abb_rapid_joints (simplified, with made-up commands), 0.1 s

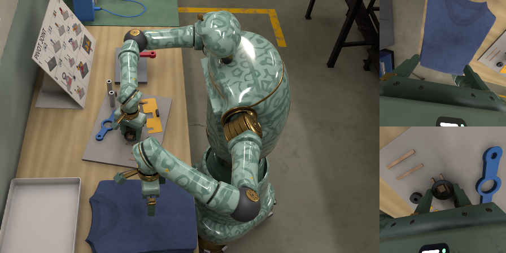R joints 103 8 -91 95 -128 108 -7, 472 32 837, 1 0 -100, 87 -49 0, 52. L joints 151 76 -112 108 160 -139 86, 438 415 1024, 0 0 -100, 0 -100 0, 110. Torso joints 192. Base. Camera 500 1082 2164, -15 -62 -77, -99 15 7
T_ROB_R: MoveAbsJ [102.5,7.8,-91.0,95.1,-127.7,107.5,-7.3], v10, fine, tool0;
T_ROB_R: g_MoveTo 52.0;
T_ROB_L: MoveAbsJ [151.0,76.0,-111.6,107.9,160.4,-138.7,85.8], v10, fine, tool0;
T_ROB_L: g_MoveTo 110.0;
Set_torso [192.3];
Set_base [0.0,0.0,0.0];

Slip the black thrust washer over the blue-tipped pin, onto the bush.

T_ROB_R: MoveAbsJ [105.3,9.8,-89.7,97.3,-125.7,109.5,-8.3], v150, fine, tool0;
T_ROB_R: g_MoveTo 42.5;
T_ROB_L: MoveAbsJ [151.0,75.9,-111.6,108.0,160.4,-138.7,85.9], v10, fine, tool0;
Set_base [0.0,-0.1,0.0];
